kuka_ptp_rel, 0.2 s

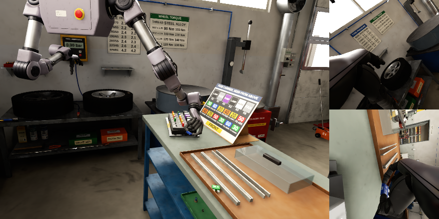R joints -16 35 64 25 -104 107, 50 -569 58, -46 46 -76, -71 -71 0, 13, tips 13 26 108, 22 64 110, 5 45 63, -12 43 56, -28 41 51. L joints -25 5 135 0 -45 -2, 408 288 310, 47 8 -88, -88 10 -46, 96, tips 15 12 123, 26 -105 124, 5 -106 125, -16 -106 122, -40 -102 103. Torso joints 714. Base. Camera -1004 -588 508, 94 14 -29, 17 -98 5

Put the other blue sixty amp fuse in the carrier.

R: PTP_REL {A1 0.17, A2 -0.44, A3 1.15, A4 -2.47, A5 -1.09, A6 -7.74}
R: GRIP(0.0)
R: SET_thumb({thumb_x 0.0, thumb_y 0.0, thumb_z 0.1})
R: SET_index({index_x 0.0, index_y -0.1, index_z 0.2})
